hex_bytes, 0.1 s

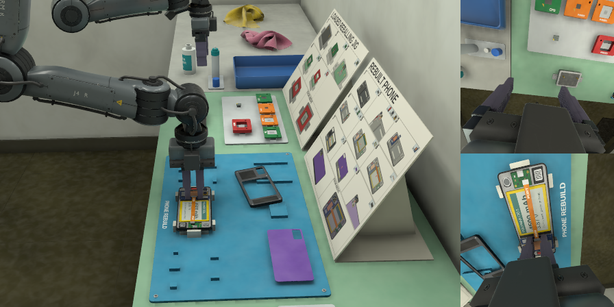R -86 675 1105, 0 100 0, -100 0 -4, 16. L -87 560 1683, 2 100 -2, -1 -2 -100, 94. Base. Camera 706, 0 47 88, 100 1 0

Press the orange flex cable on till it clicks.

8128007D77FE8007ABB5C800800800800800800000800800800
